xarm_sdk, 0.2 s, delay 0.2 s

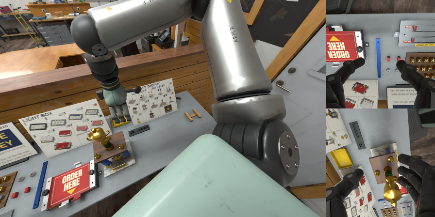R 464 -106 409, -1 0 -100, -92 40 1, 60, tips 0 -40 145, 23 38 146, 0 38 147, -23 38 147. L 513 500 262, 0 0 -100, 33 94 0, 55, tips 0 37 144, 23 -102 129, 0 -36 147, -23 -103 129. Base. Camera 116 -48 785, 51 -42 -75, -63 -77 0
right.set_servo_cartesian([464.1, -106.5, 408.7, 179.5, -0.1, -113.7])
right.set_gripper_position(403)
right.move_thumb(0.0, -40.0, 144.8)
right.move_index(23.0, 37.6, 146.4)
right.move_middle(0.0, 37.5, 146.5)
right.move_ring(-23.0, 37.6, 146.6)
left.set_servo_cartesian([512.8, 499.7, 261.9, -179.8, -0.2, 160.5])
left.set_gripper_position(373)
left.move_thumb(0.0, 37.3, 144.5)
left.move_index(23.0, -102.1, 129.3)
left.move_middle(0.0, -35.8, 146.7)
left.move_ring(-23.0, -103.0, 128.6)
base.move(0.0, 0.0, 0.0)

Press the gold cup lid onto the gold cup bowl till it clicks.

finish()
